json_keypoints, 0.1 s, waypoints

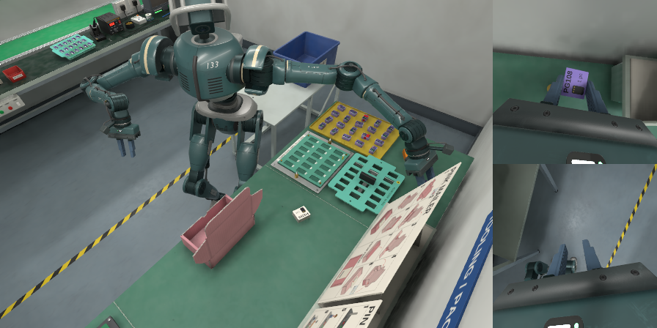R 388 -236 914, 34 4 -94, 14 -99 1, 30. L 263 860 911, 30 49 -82, 85 -53 0, 41. Base. Camera 1033 512 1755, -63 -24 -74, -30 95 -6
{"right": {"points": [347.8, -241.5, 1027.3, 384.6, -211.8, 914.3, 391.7, -261.1, 914.6]}, "left": {"points": [226.7, 801.8, 1009.6, 288.7, 844.1, 911.0, 236.8, 876.4, 911.2]}, "base": [0.0, 0.0, 0.000]}

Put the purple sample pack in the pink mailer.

{"right": {"points": [347.9, -241.6, 1041.7, 384.6, -211.9, 928.6, 391.7, -261.2, 928.9]}, "left": {"points": [226.9, 802.2, 1023.6, 287.9, 844.6, 924.8, 237.5, 875.9, 925.0]}, "base": [-0.2, -0.1, 0.001]}
